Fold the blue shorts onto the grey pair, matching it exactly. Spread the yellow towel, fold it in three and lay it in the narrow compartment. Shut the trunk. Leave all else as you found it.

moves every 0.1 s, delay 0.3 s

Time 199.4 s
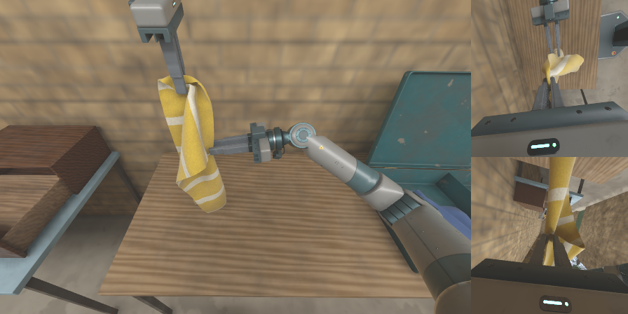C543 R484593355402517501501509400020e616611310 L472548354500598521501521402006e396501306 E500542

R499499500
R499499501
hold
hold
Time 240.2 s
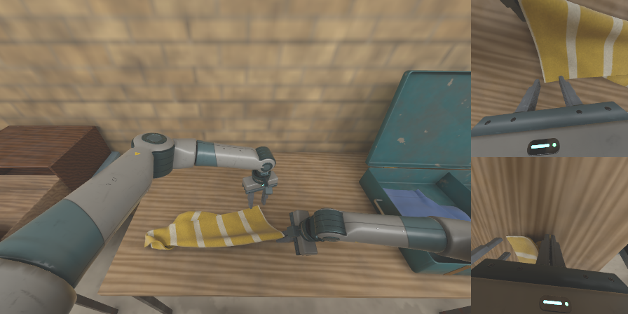C543 R546682323469592525501526403003e646602284 L527677359500600499405500469049e449583335 E500542

hold
R498498500 L497499499
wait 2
R499499499
hold
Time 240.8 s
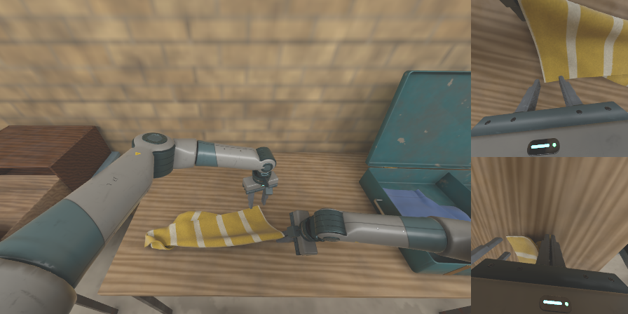C543 R545682324469592525501526403003e646602284 L527677359499600500405499469049e449583335 E500542

hold
L501501499
L504504499
L507506499
L508506499500500499500
L507506499
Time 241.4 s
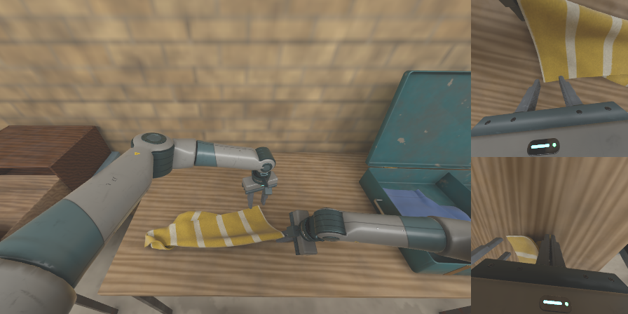C543 R545681324469592525501526403003e646602284 L527677359499600500405499469049e449583335 E500542

L505506499
L502506499
L500505500
hold
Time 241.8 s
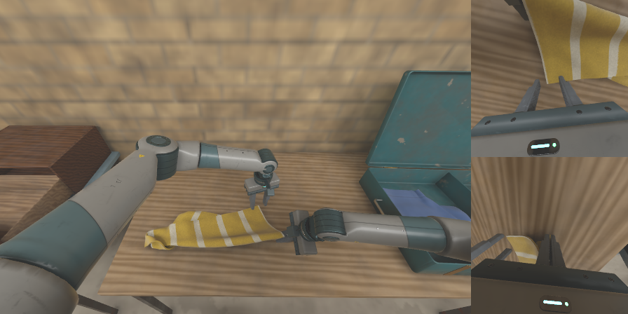C543 R545681323469592525501526403003e646602284 L529679359500600500405500469049e452585334 E500542

hold
hold
hold
L499500499
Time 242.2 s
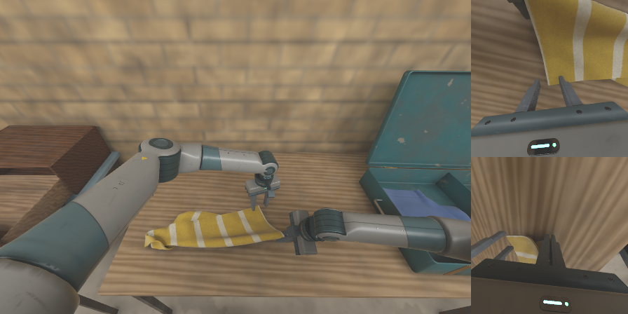C543 R545681323469592525501526403003e646602284 L530681359500600500405500469049e453586334 E500542

hold
L499501499
hold
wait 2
L499499499500500500494
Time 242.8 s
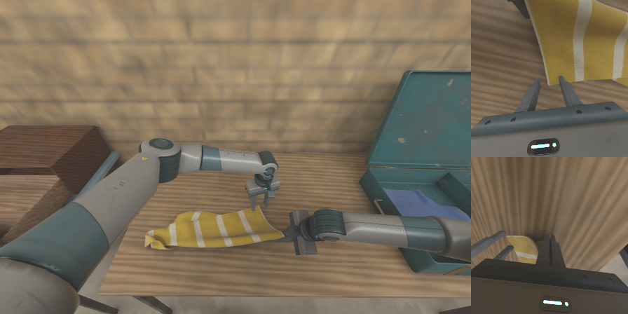C543 R545681324469592525501526403003e646602284 L530682359500600500405500469049e453587334 E500542

L500499499
L500500499500500500494
hold
L500500499501500500494
